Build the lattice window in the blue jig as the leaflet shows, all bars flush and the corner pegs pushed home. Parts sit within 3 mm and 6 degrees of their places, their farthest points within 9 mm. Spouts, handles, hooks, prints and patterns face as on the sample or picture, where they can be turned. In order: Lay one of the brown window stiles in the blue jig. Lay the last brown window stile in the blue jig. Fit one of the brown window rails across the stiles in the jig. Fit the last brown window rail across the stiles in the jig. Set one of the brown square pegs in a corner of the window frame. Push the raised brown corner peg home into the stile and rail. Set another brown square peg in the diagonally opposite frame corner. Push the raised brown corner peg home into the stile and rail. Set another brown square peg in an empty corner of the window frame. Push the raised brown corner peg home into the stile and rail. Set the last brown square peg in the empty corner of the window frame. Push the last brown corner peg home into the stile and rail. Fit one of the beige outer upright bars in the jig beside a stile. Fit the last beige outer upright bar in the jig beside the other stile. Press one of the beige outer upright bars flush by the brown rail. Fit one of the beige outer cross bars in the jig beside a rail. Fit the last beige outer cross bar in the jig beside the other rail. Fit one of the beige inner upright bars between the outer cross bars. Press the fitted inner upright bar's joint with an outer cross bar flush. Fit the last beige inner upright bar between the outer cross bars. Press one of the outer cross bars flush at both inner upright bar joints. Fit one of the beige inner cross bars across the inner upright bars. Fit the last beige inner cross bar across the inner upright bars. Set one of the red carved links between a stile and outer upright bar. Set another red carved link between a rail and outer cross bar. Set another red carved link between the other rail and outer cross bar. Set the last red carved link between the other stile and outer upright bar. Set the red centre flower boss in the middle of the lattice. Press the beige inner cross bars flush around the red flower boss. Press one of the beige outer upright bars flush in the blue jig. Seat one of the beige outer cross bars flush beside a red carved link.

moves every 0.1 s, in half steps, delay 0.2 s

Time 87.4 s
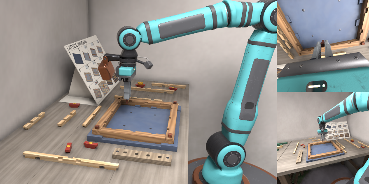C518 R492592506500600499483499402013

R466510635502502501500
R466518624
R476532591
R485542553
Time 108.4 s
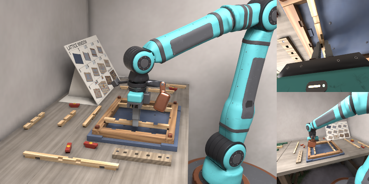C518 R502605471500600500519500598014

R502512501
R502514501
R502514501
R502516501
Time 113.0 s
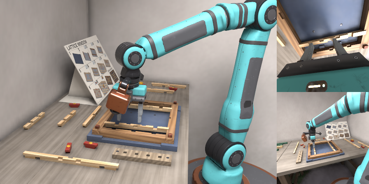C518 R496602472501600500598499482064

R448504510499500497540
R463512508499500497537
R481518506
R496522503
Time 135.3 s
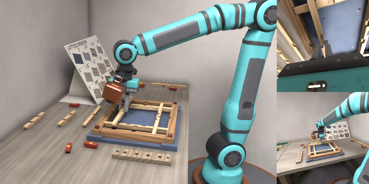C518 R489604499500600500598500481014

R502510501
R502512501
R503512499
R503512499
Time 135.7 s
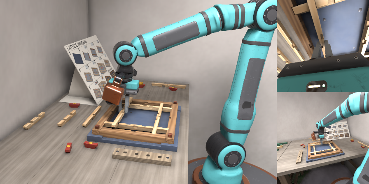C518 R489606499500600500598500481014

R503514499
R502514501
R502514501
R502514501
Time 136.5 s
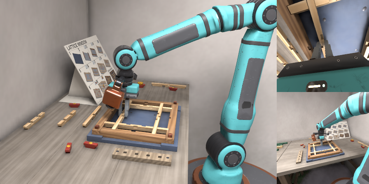C518 R489609499500600499598500481014

R502498501
hold
R502490501
hold
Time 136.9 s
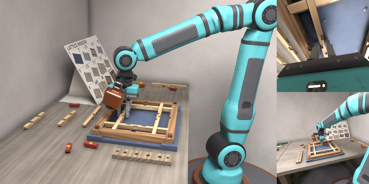C518 R489610499500600499598500481024

hold
hold
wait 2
R498472499
R490448497
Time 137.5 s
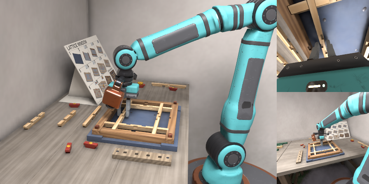C518 R489609499500600499598500481024

R461432494
R425436490
R392454485501498498500
R375472482501498498540
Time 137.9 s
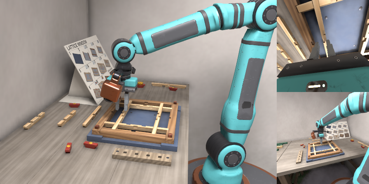C518 R486601499499600499598500481024

R369486481500498500540
R369494481502500501540
R368496483501500503540
R368498483502500501526
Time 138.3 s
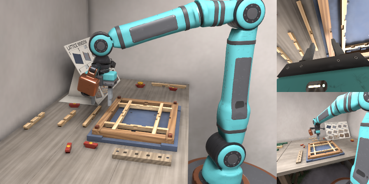C518 R465597496501600499598499482066

R367498482
R367500480
R369504481
R371510482499498502500
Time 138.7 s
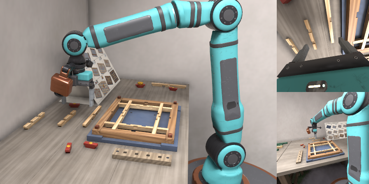C518 R443597493501600500598500482100

R376522484
R389536486
R423548489
R459552493
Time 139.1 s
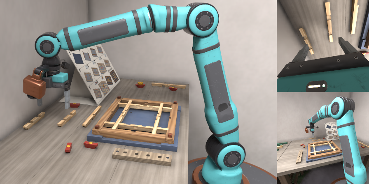C518 R421599490500600500599500483100

R487538498
hold
hold
hold
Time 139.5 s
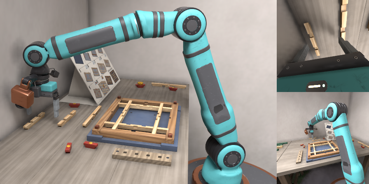C518 R413607489500600500599500483100

hold
R502510501
R502524501
R502534501
R502534501
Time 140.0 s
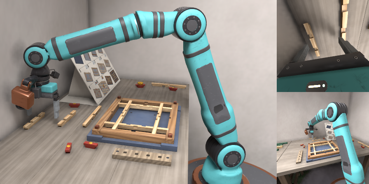C518 R413608489500600500599500483100

R502524501
R502516501
hold
hold
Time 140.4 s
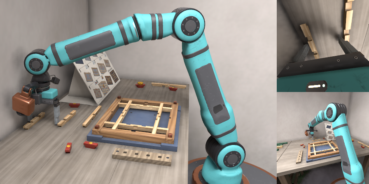C518 R413614489500600500599500483100

hold
R502498501500500500460
R502498501500500500460
R502498501500500500460
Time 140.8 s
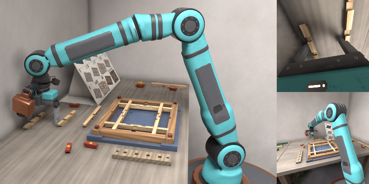C518 R413615489500600500599500483098

R501496503500500500460
R501496503500500500460
R501496503500500500473
R502498501
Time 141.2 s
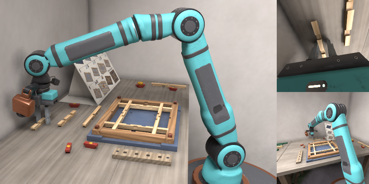C518 R413615489500600500599500483017

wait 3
R502468501
R506440501500498500500
R530412501500486500500
R562406501500472500500
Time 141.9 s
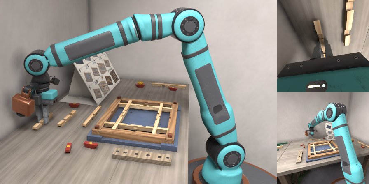C518 R413613489500600500599500483013

R598422501500454500500
R623444502500442500500
R639472503500434500500
R643486503500432500500
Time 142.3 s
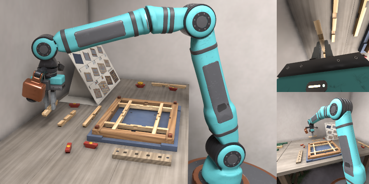C518 R421600489500600500600500496013

R645494504500430500500
R646496502499430497500
R646496502499430497500
R646496502501430498500
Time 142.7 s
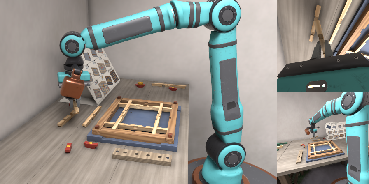C518 R447597489499600500592501539013

R646498502500430500500
R646498502500430500500
R646500502501432498500
R644500501501432498500
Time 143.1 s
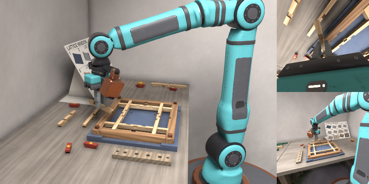C518 R471597489499600500569500573013

R641506502501432498500
R632514502498436499500
R599530502498452499500
R560542500499472497500
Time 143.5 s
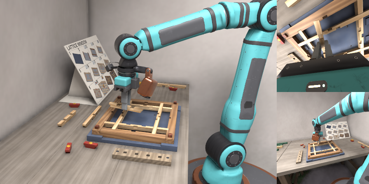C518 R495597489499600500535500594013

R525536499501488498500
R509522500
hold
hold
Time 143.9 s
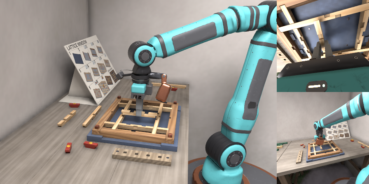C518 R505603489500600500518500598013

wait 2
R502500501
R502502501
R502506501
R502508501
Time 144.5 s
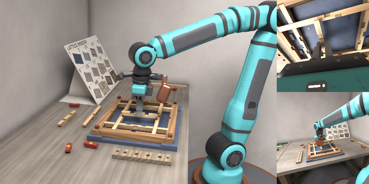C518 R505604489500600500518500598013

R502512501
R502512501
R502512501
R500512500
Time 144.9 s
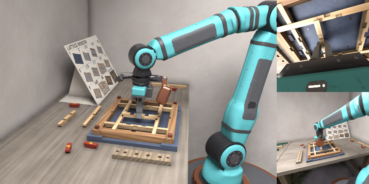C518 R505606489500600500518500598013

R500512500
R500512500
R502512501
R502512501
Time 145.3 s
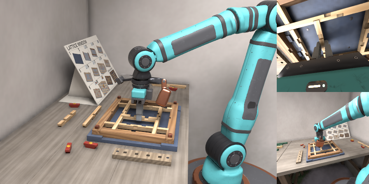C518 R505608489500600500518500598013

R502512501
hold
hold
R502504501499500502510
R502498501
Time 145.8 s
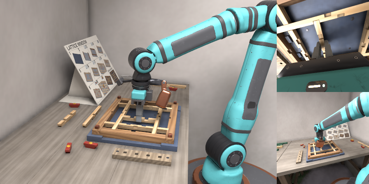C518 R505609489500600500518500598013

hold
hold
hold
hold
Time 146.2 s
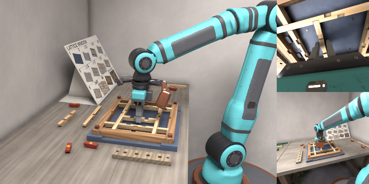C518 R505609489499600500518501598023

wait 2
R503474499500506500500
R503454499500514500500
R502448501500534500500
R502462501500556500500
R502480501501574498500
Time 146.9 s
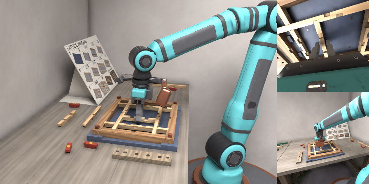C518 R505606489499600500521501598023

R500490500500580500500
R500494500500582500500
R502496501500582500537
R502496501500582500500
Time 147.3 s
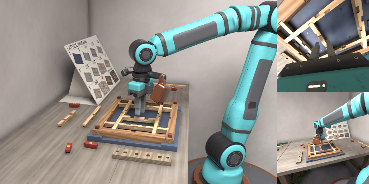C518 R505602489500600500549500587023

R502498501500582500500
R502498501500582500500
R503498499500582500500
R503498499500580500500
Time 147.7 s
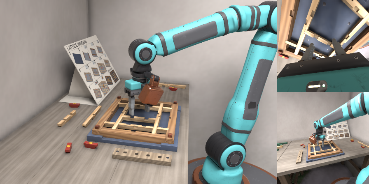C518 R505601489500600500584500555060

R501498498500576500500
R500498500499566502500
R502498501499550502500
R502498501499530502500
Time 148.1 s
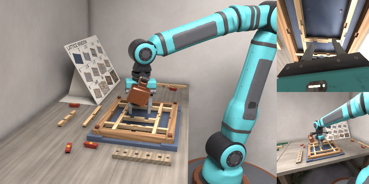C518 R505601489500600500600500505060

R502498501500514500500
hold
hold
hold
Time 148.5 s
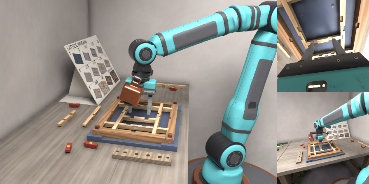C518 R505601489500600500598500482060

R521504497499500502500
R541508493500500504500
R558512490
R558512490502500505500
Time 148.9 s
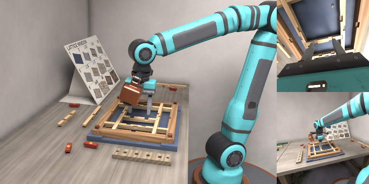C518 R505601489500600500598500482060

R541516493
R521520497
R507524499
R503526499
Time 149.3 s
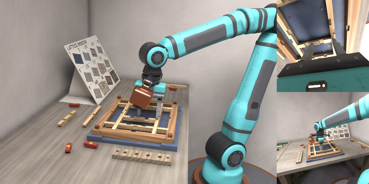C518 R514604487497600501598503481060

R503528499
R503534499
R500536500
hold
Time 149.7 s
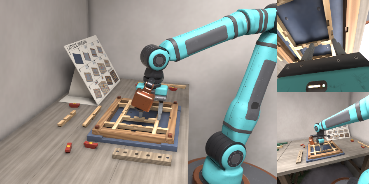C518 R515606487498600500598502481060

R500534500
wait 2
R500506500
R493478501
R460456505
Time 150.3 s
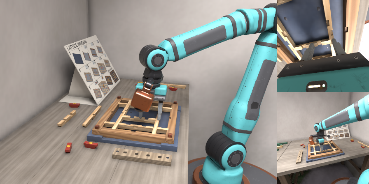C518 R515606487500600500598500481060

R422440509500500504500
R387448514
R367466518500502500468
R362482519
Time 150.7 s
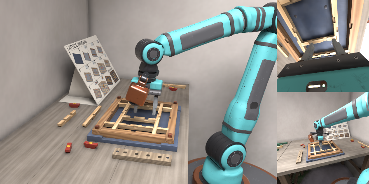C518 R508600488498600500598502481060

R360492518500502500500
R360496518500502500500
R360498518
R360498518500502500500
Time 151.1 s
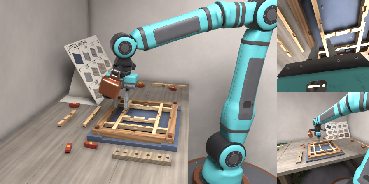C518 R484597491499600500598501480028

R360500518
R360502518500502500500
R360508518
R366520519500502500500
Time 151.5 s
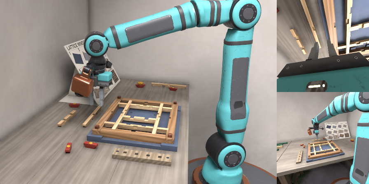C518 R461597494499600500598501479028

R379534517
R413550513
R450554507500500500500
R483540503
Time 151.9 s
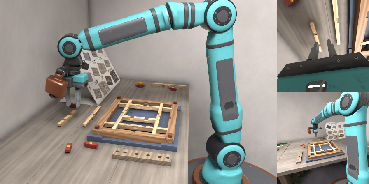C518 R438601497500600500598500478028

R497520501
hold
hold
hold
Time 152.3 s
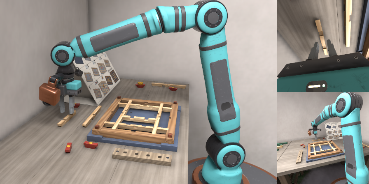C518 R434607498500600500598500478028

R502512501
R502524501
R502534501
R502534501
R503524499
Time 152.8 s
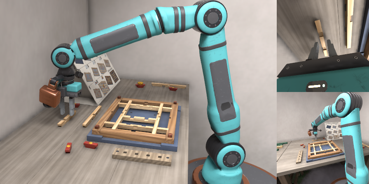C518 R434610498500600500598500478028

R503516499
hold
hold
hold
